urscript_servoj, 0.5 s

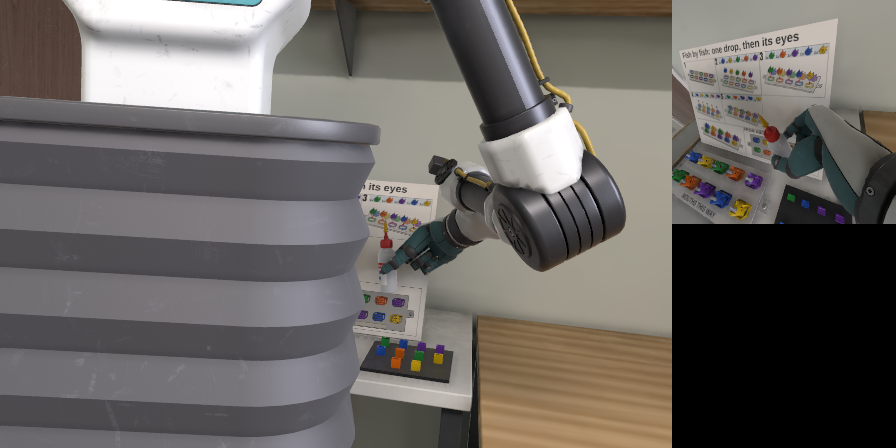R joints -6 30 102 63 -45 23, 457 -255 133, 15 73 -66, 98 -21 -1, 14, tips 15 26 125, 15 65 126, 7 45 63, -10 43 56, -22 42 51. Torso joints 461. Base. Camera -571 -117 336, 99 -4 -13, -3 -100 6
servoj([-0.0993, 0.5321, 1.7835, 1.0985, -0.7861, 0.3973])
rq_move(217)
set_thumb([0.015, 0.026, 0.125])
set_index([0.015, 0.065, 0.126])
set_middle([0.007, 0.045, 0.063])
set_ring([-0.010, 0.043, 0.056])
set_little([-0.022, 0.042, 0.051])
set_torso([0.461])
set_base([0.000, 0.000, 0.0000])

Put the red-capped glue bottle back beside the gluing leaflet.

servoj([-0.0216, 0.7031, 1.5673, 1.2342, -0.7551, 0.3177])
rq_move(255)
set_thumb([0.016, 0.038, 0.122])
set_index([0.017, 0.054, 0.123])
set_middle([0.007, 0.044, 0.063])
set_ring([-0.011, 0.043, 0.055])
set_little([-0.021, 0.041, 0.052])
